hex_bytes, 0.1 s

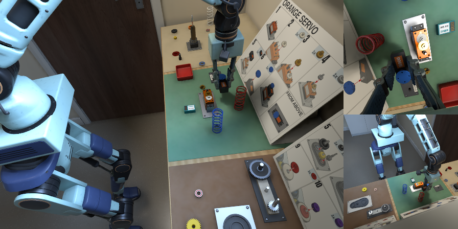R 115 511 572, 0 100 0, -100 0 -6, 29. Base. Camera 589, -11 75 65, 99 14 0

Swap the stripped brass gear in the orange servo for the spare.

8388697C1800800800FFF800800800
